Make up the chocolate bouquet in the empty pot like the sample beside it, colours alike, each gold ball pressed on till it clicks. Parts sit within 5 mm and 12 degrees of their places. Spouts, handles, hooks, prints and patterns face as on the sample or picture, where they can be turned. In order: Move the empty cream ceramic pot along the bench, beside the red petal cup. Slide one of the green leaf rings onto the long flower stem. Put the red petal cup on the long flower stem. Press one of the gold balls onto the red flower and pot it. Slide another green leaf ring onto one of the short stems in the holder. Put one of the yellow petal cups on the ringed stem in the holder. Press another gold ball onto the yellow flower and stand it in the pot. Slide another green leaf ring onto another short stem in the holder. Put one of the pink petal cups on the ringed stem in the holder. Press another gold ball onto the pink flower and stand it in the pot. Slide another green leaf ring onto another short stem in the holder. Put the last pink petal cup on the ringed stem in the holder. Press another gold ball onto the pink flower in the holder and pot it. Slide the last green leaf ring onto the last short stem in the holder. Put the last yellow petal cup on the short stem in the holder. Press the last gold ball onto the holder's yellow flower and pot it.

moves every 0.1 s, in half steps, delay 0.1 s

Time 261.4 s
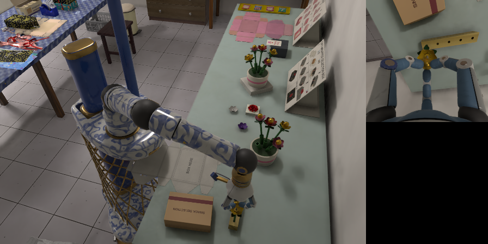C544 R533726377499600501585500553016t500484633i514508633m487507633e462645412

hold
hold
R500500500
hold
R500506500
R502518501500504500500
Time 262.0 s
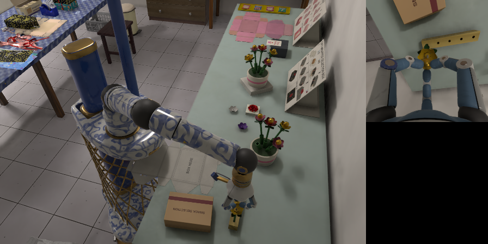C544 R533726377500600500585500552016t500484633i514508633m487507633e462644412

R502524501
R502522501498502499500
R500518500
R500516500
R500518500
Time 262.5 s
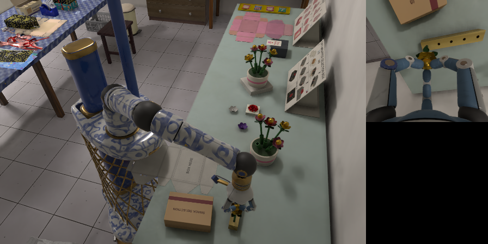C544 R533732377500600499586500551016t500484633i514508633m487507633e463646411

R501520498
R498520499
R498524499
R500528500
hold
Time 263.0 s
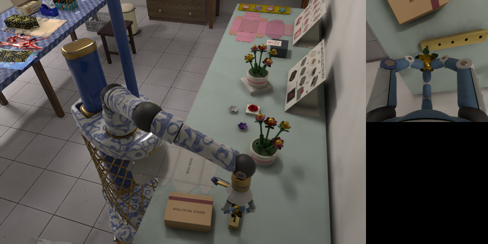C544 R533734377501600499586500551016t500484632i514508632m487507632e463647411

R500522500
R498512499
R498502499
R500490500
R500474500
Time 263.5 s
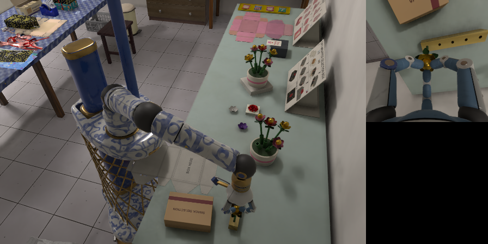C544 R533733376500600499586500551016t500484632i514508632m487507633e463647411

R499458502
R500448500
R500442500e495486502
R500446500e494486504
R500460500
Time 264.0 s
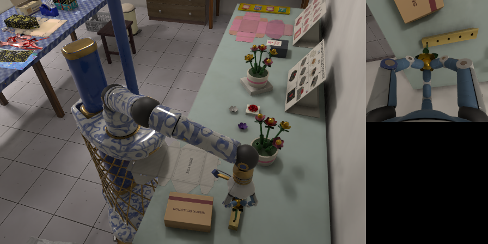C544 R533721376500600499586500551016t500484633i514508633m487507633e462643413

R502476501
R500490500
hold
hold
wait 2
R503494517503502499500
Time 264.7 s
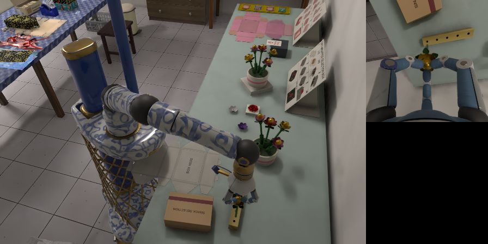C544 R533717376500600499586500551016t500484633i514508633m487507633e462641413

R508486536504504495500
R515476564504508491500
R521470586506510487500
R525468601506510487500
R527472606508512486500
